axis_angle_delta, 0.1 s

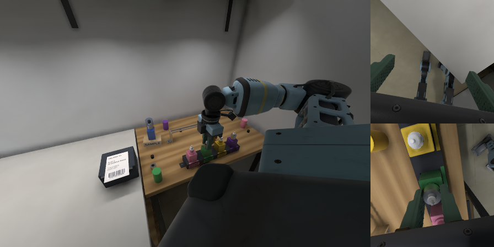R 316 -450 86, 0 0 -100, -82 58 0, 24. L 442 134 272, 0 0 -100, 0 -100 0, 110. Head -57 34. Camera 184 -74 457, 45 -69 -57, -84 -54 0

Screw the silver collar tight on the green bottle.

right position: 0.0 0.0 0.0; rotation: 0.01 -0.02 -1.00 2.2; gripper: 0.0
left position: 0.0 0.0 0.0; rotation: 0.09 0.07 0.99 0.1
head: 0.1 0.0
